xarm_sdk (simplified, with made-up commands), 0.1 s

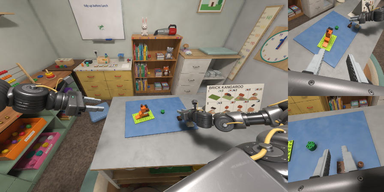R 463 -470 872, 82 -11 -57, -13 -99 0, 26. L 502 34 1095, 12 -81 -57, -99 -16 1, 50. Base. Camera 129 -34 1413, 71 -30 -64, -39 -92 0
right.set_servo_cartesian([463.1, -470.5, 872.3, 179.7, -55.3, -7.0])
right.set_gripper_position(204)
left.set_servo_cartesian([502.1, 34.4, 1095.2, 179.2, -55.0, -80.3])
left.set_gripper_position(384)
base.move(0.0, 0.0, 0.0)

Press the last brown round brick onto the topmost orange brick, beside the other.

right.set_servo_cartesian([443.9, -500.8, 853.6, 179.7, -55.3, -5.1])
left.set_servo_cartesian([502.2, 34.7, 1095.1, 179.2, -55.0, -80.3])
base.move(-0.1, 0.0, 0.0)
